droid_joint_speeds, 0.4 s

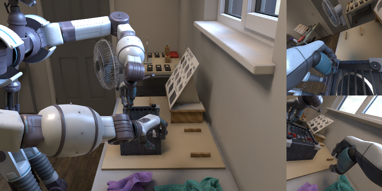R joints 88 76 -99 113 130 -11 -55, 631 -267 1036, 32 35 -88, 59 66 47, 36, tips 21 29 153, 34 86 155, 9 86 154. L joints 107 32 -116 113 100 -104 -160, 495 161 1006, -2 3 -100, 50 -86 -4, 15, tips 21 -40 153, 34 -75 155, 9 -75 155. Torso joints 552. Base. Camera 607 -1193 1588, -2 93 -37, 100 1 -3

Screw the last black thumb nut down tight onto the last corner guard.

[0.00, 0.00, 0.00, 0.00, 0.00, 0.00, 0.00, 0.69, 0.000, 0.000, 0.000, 0.000, 0.000, 0.000, 0.000, 0.000, 0.000, 0.01, 0.02, 0.03, -0.02, 0.08, -0.01, 0.10, 0.85, -0.001, 0.010, 0.001, 0.001, -0.004, 0.001, -0.001, -0.006, 0.001, 0.000, 0.000, 0.000, 0.000]
